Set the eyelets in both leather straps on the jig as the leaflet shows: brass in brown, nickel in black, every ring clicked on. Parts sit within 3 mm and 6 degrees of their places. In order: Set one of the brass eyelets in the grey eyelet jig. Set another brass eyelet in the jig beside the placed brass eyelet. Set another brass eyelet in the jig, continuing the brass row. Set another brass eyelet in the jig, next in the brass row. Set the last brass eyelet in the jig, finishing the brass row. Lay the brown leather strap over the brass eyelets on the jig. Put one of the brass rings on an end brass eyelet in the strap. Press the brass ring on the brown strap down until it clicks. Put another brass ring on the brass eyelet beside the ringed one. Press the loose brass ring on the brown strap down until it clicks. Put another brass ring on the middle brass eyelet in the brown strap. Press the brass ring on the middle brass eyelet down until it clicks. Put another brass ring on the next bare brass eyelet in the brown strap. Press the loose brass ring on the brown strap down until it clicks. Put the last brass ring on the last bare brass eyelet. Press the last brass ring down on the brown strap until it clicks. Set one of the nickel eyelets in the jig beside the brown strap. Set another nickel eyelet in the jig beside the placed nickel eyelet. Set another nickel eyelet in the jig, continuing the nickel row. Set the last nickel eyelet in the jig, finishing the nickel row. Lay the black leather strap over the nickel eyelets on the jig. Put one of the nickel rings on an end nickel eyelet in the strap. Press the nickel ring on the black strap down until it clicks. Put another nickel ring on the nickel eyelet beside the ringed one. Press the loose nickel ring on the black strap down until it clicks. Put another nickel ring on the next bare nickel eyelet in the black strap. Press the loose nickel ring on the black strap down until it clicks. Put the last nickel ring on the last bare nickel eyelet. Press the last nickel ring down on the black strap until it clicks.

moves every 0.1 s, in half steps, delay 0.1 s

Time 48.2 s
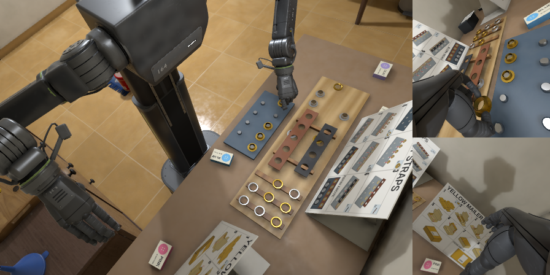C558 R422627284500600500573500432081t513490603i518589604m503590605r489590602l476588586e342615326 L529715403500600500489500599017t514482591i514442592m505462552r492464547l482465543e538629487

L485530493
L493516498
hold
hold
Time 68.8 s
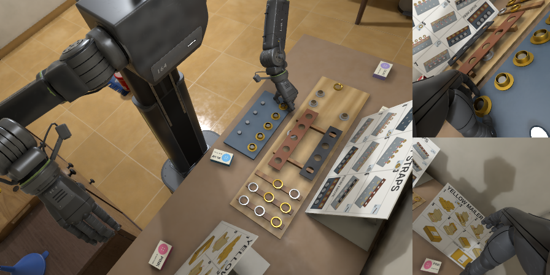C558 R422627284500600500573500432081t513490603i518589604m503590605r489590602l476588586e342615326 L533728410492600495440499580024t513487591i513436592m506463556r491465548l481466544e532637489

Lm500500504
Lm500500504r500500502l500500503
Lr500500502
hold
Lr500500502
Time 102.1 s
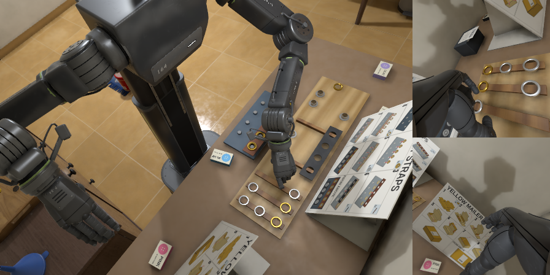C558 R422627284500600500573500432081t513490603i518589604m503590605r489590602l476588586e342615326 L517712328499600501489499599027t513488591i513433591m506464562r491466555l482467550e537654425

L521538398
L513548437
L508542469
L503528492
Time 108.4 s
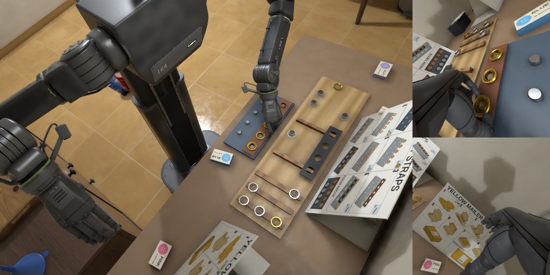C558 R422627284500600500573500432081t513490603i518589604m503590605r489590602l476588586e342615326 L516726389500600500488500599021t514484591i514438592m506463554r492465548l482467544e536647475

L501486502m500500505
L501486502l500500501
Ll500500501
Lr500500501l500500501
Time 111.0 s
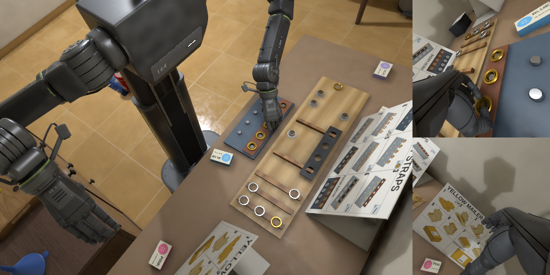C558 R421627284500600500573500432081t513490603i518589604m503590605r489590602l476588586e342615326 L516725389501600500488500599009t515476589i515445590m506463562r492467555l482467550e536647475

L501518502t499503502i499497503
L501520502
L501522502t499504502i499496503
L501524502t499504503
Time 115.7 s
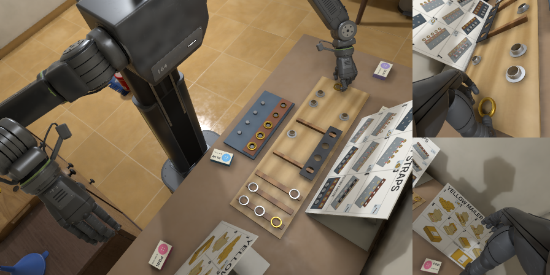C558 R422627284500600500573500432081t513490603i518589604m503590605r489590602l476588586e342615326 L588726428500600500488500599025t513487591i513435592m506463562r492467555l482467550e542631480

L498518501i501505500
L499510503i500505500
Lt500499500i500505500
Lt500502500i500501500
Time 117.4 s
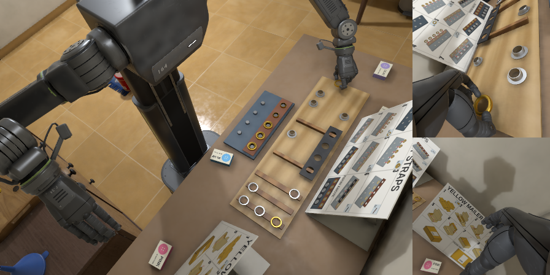C558 R422627284500600500573500432081t513490603i518589604m503590605r489590602l476588586e342615326 L587722427500600500487500599017t515482591i514441592m506463554r492466550l482466545e542629482

L393442455500486500500
L384464448498486501500
L391480449496488501500
L401490454497492503500r499499499
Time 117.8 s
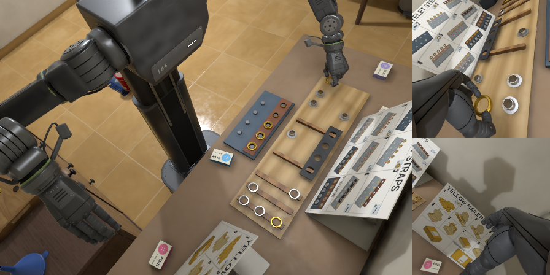C558 R422627284500600500573500432081t513490603i518589604m503590605r489590602l476588586e342615326 L574712422501600501480499598018t514482591i514441592m506462553r492465548l482465543e539618489

L402496456499492503500
L397500454498490501500
L391502449498488501500e489534504
L382504444497488499500e490548497
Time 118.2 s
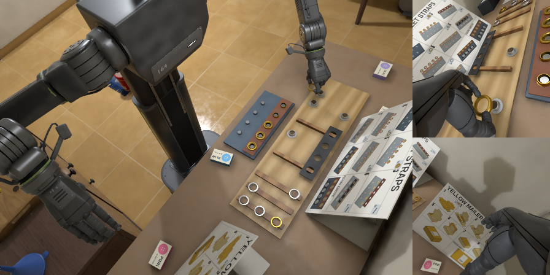C558 R422627284500600500573500432081t513490603i518589604m503590605r489590602l476588586e342615326 L557711415500600501476499597018t514482591i514441592m506462553r491464547l482465543e539617490

L370508440497486499500
L372518439497486499500
L381528445496486500500
L412538459498488501500
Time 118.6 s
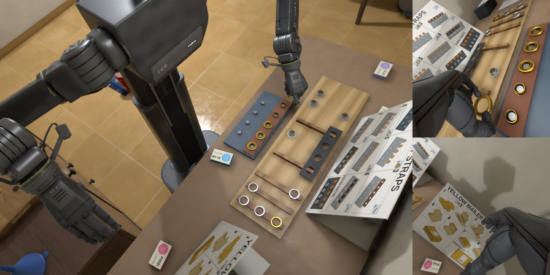C558 R422627284500600500573500432081t513490603i518589604m503590605r489590602l476588586e342615326 L536713405500600501469499595018t514482591i514441592m506462553r491464547l482465543e537627489

L443546474498490501500
L472540489500494500500
hold
hold
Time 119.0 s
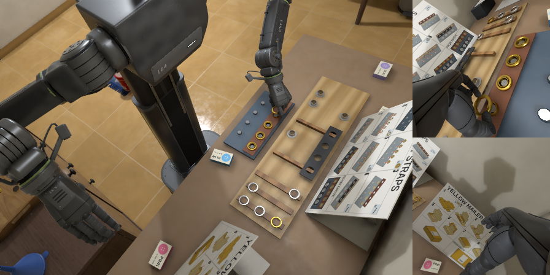C558 R422627284500600500573500432081t513490603i518589604m503590605r489590602l476588586e342615326 L525720400500600500463500593018t514482591i514441592m506462553r491464547l482465543e534639486

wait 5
L501500502
hold
hold
L503508501
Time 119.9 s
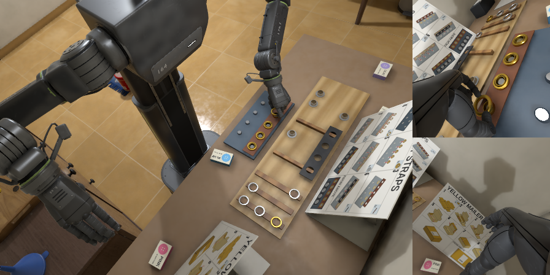C558 R422627284500600500573500432081t513490603i518589604m503590605r489590602l476588586e342615326 L524721400500600500463500593018t514482591i514441592m506462553r491464547l482465543e533640485

L502518499
L502522499
L500522500
L501516502
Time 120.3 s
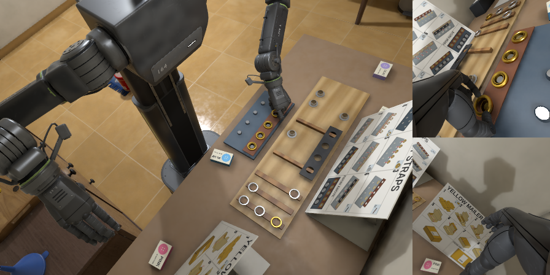C558 R422627284500600500573500432081t513490603i518589604m503590605r489590602l476588586e342615326 L525724400500600500463500593018t514482591i514441592m506462553r491464547l482465543e533642485

L501512502t499495498i501506498
L501508502t500498499i501502499
Lt500501500i500499500
Lt500502500
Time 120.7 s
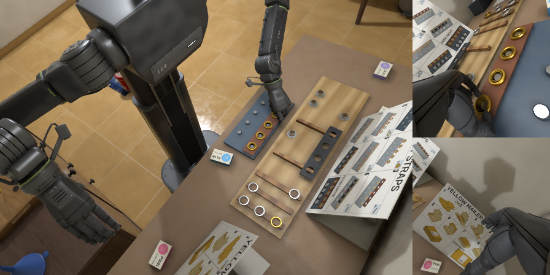C558 R422627284500600500573500432081t513490603i518589604m503590605r489590602l476588586e342615326 L525726400500600500463500593018t514482591i514441592m506462553r491464547l482465543e532643484

Lt499503500i499498500
Lt500502500
hold
Li500498500m500501502r500500501l500500501
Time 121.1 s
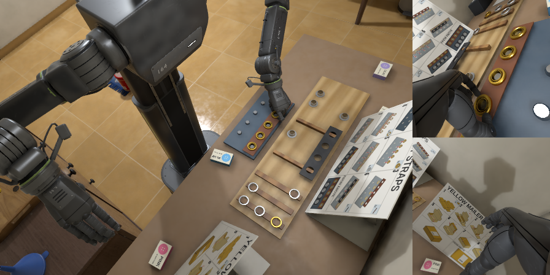C558 R422627284500600500573500432081t513490603i518589604m503590605r489590602l476588586e342615326 L525726400500600500463500593021t514485591i514439591m506462553r491464547l482465543e532643484

L498498501t500499500i500499500m500500505r500501504l500501503
L498494501m500500505r500501503
L499490503m500500505r500501505l501501505
L501488502m500500504r500500503
L501488502m500501504l501501503
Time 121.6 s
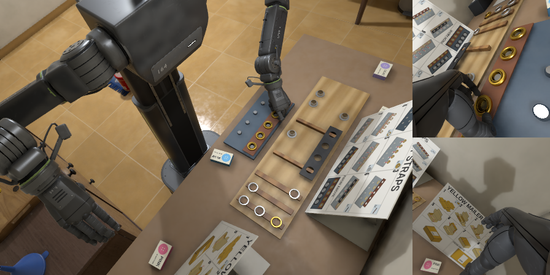C558 R422627284500600500573500432081t513490603i518589604m503590605r489590602l476588586e342615326 L525725400500600500463500593021t514484591i514438592m506462558r491465551l482466547e533643484

Lr500500502
L499494503m500501502
Ll500500501
Lt500497500i500503500r500501501
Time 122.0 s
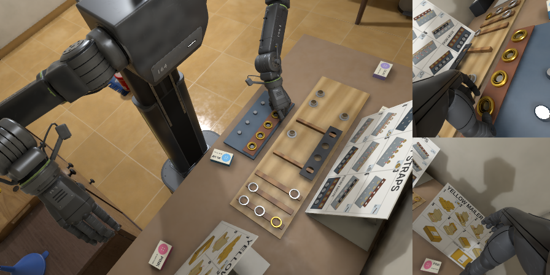C558 R422627284500600500573500432081t513490603i518589604m503590605r489590602l476588586e342615326 L525724400500600500463500593020t514484591i514438592m506463561r491465554l482467549e533642485

Lt500495500i500505500
hold
Li501505500
Lt500498500i500504500
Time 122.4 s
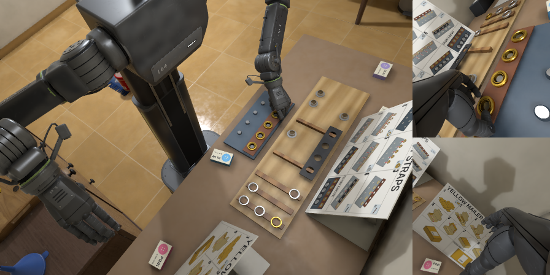C558 R422627284500600500573500432081t513490603i518589604m503590605r489590602l476588586e342615326 L525724400500600500463500593015t514481591i514441592m506464562r492466555l482467550e533642485

Lt500498500
Lt500498500i500502500
Lt500498500i500501500
Lt500499499i500503499l500500499
Li500501500l501500500
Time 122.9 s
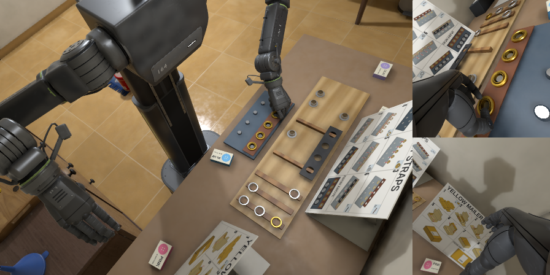C558 R422627284500600500573500432081t513490603i518589604m503590605r489590602l476588586e342615326 L525724400500600500463500593008t514476591i515447591m506464562r492466555l482467550e533642485

Lt500499499i500502499l501500500
Lt501499500i500499500
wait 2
L499504503
L499508503499500498500t500501500i500498500
L498512501
L500512500
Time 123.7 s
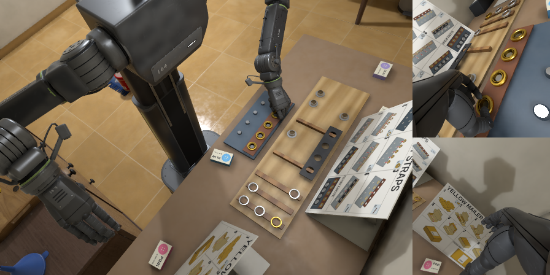C558 R422627284500600500573500432081t513490603i518589604m503590605r489590602l476588586e342615326 L525725400500600500463500593008t515476590i515446591m506464562r492466555l483467550e533642485

L500510500
L501512502i499499501
L501514502i499499502
L501518502t499503501i499497502
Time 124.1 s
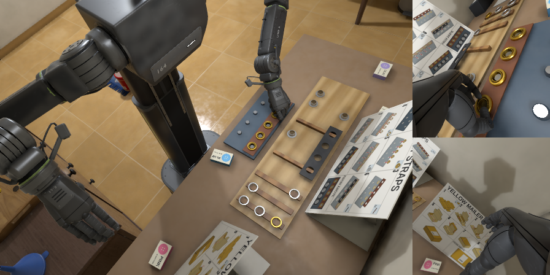C558 R421627284500600500573500432081t513490603i518589604m503590605r489590602l476588586e342615326 L525725400501600499463501593008t515476589i515445590m506464562r492466555l483467550e532643484

L501520502t499503502
L501522502i499496503
L501524502t500503503
L501524504i499495504
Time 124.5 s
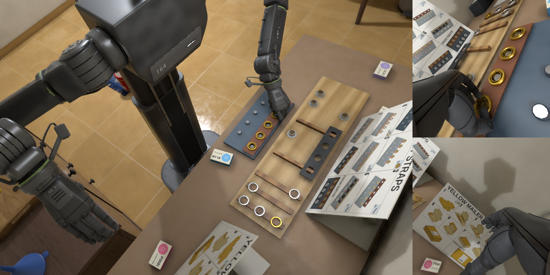C558 R421627284500600500573500432081t513490603i518589604m503590605r489590602l476588586e342615326 L525726400501600499463501593009t514477588i515445589m506464562r492466555l483467550e532643484

Lt500504504i498494505
hold
Lt500504505i498493506
hold
Lt500505505i498492506
Lt500505506
L501518504t500508506i497489506
L501506504t500509506i497488506
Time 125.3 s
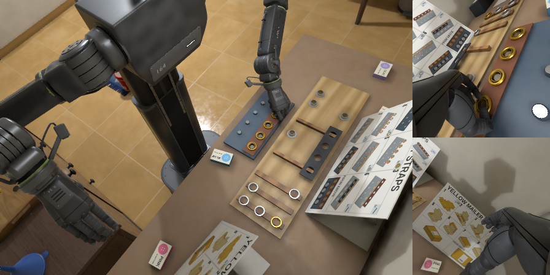C558 R421627284500600500573500432081t513490603i518589604m503590605r489590602l476588586e342615326 L525726400501600499463501593009t514476589i515445590m506464562r492466555l483467550e532643484

L501494502t500510506i497487506
L501480502t500511505i497486506
L502462495t500514503i497484503
L506434481t500512498i500494497
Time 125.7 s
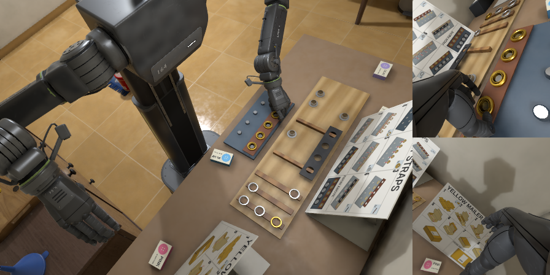C558 R422627284500600500573500432081t513490603i518589604m503590605r489590602l476588586e342615326 L525724400501600500463500593023t514484594i512433596m506464562r492466555l483467550e532643485

L508424448500500500500t500504497i501501496
L515434409t499498496i501504496e527518443
L523454374e527548408
L527474351i500502499e525562381
